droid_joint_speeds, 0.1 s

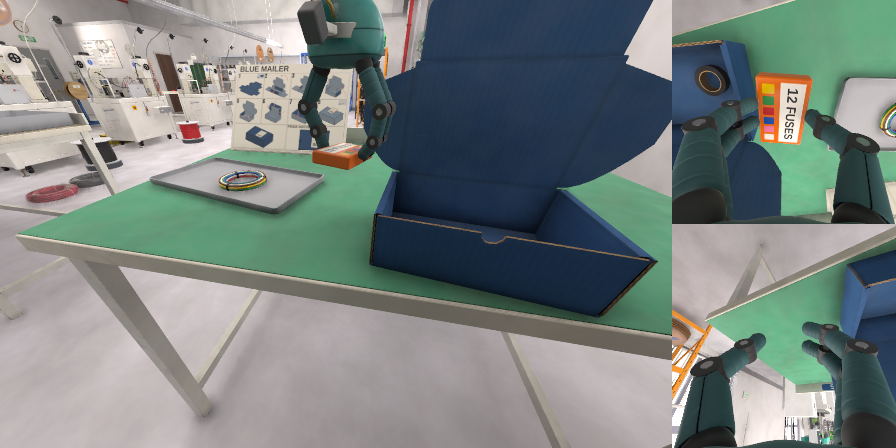R joints 78 82 -55 136 71 -89 -8, 431 -260 163, 41 -11 -91, 16 99 -5, 40, tips 0 -29 145, 12 28 146, -12 28 146. L joints 89 58 -63 101 90 -94 -30, 487 166 138, 1 0 -100, 4 100 0, 50, tips 0 32 146, 12 -36 147, -12 -36 146. Torso joints 460. Base. Head 25 32. Camera 188 38 208, 77 36 -53, 42 -91 0

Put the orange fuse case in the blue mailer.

[0.02, 0.02, 0.02, 0.02, 0.02, -0.01, 0.00, 0.69, 0.000, 0.000, 0.000, 0.000, 0.000, 0.000, 0.000, 0.000, 0.000, 0.32, -0.50, -0.18, -0.14, 0.05, 0.00, 0.58, 0.72, 0.000, 0.000, 0.000, 0.000, 0.000, 0.000, 0.000, 0.000, 0.000, -0.004, 0.000, 0.000, 0.00, 0.00, 0.00]
